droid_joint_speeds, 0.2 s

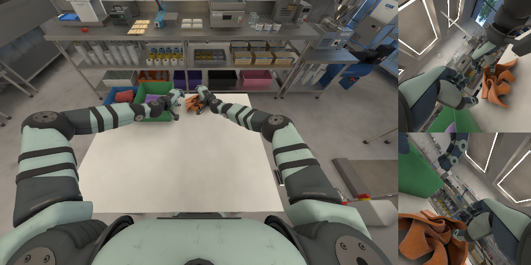R joints 83 11 62 54 -10 19 -73, 748 5 879, 58 27 -77, 70 32 64, 35, tips 12 16 105, 17 63 105, 3 63 105, -11 64 102. L joints 97 38 60 93 -3 25 -76, 664 97 917, 50 -25 -83, -75 36 -56, 35, tips 12 -15 105, 18 -63 106, 3 -63 105, -10 -64 102. Torso joints 688. Base. Head 0 56. Camera 127 1 1409, 56 0 -83, 0 -100 0

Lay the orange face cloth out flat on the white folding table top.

[-0.12, -0.19, -0.02, -0.41, -0.05, -0.19, 0.03, 0.56, 0.000, 0.000, 0.000, 0.000, 0.000, 0.000, 0.000, 0.000, 0.000, 0.000, 0.000, 0.000, 0.00, 0.00, 0.00, 0.00, 0.00, 0.00, 0.00, 0.57, 0.000, 0.000, 0.000, 0.000, 0.000, 0.000, 0.000, 0.000, 0.000, 0.000, 0.000, 0.000, 0.000, 0.000, 0.000, 0.00, 0.00, 0.00]
